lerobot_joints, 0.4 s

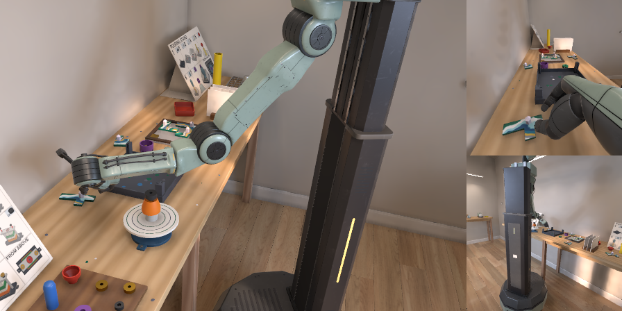R joints -13 36 54 -48 -105 152, 697 -52 865, 42 -40 -82, -69 -73 0, 11, tips 19 35 149, 21 78 150, 8 52 89, -13 48 80. Torso joints 670. Base. Camera 516 1171 1678, -19 -85 -49, -98 17 8
{"j1.pos": -13.1, "j2.pos": 36.0, "j3.pos": 54.1, "j4.pos": -47.7, "j5.pos": -104.5, "j6.pos": 152.0, "grip.pos": 10, "thumb_x.pos": 19.3, "thumb_y.pos": 34.7, "thumb_z.pos": 148.5, "index_x.pos": 20.6, "index_y.pos": 77.7, "index_z.pos": 150.1, "middle_x.pos": 7.8, "middle_y.pos": 52.4, "middle_z.pos": 89.2, "ring_x.pos": -13.4, "ring_y.pos": 48.4, "ring_z.pos": 79.6, "t1.pos": 670.0, "forward.pos": 0.0, "left.pos": 0.0, "turn_left.pos": 0.0}

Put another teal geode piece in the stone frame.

{"j1.pos": -10.6, "j2.pos": 41.7, "j3.pos": 38.5, "j4.pos": -47.0, "j5.pos": -95.6, "j6.pos": 157.2, "grip.pos": 10, "thumb_x.pos": 19.4, "thumb_y.pos": 34.5, "thumb_z.pos": 148.6, "index_x.pos": 20.5, "index_y.pos": 77.5, "index_z.pos": 150.0, "middle_x.pos": 7.5, "middle_y.pos": 52.8, "middle_z.pos": 88.8, "ring_x.pos": -13.4, "ring_y.pos": 48.4, "ring_z.pos": 78.9, "t1.pos": 670.0, "forward.pos": 0.0, "left.pos": 0.0, "turn_left.pos": 0.0}
